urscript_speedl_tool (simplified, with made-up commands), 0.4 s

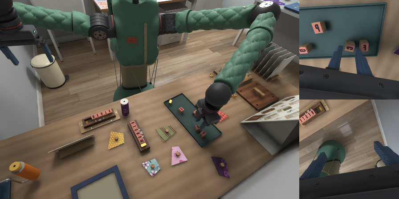R -422 369 474, 0 100 0, -98 0 -22, 110. L 274 608 361, 0 100 0, 29 0 -96, 30. Base. Camera 673, 4 78 63, 100 -5 0

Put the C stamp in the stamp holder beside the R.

right: speedl(in_tool([0.000, 0.000, 0.000, 0.00, 0.00, 0.00]), a=5)
right: rq_move(0)
left: speedl(in_tool([0.001, 0.001, 0.011, 0.00, 0.00, 0.00]), a=5)
left: rq_move(185)
set_base([0.000, 0.000, 0.000])
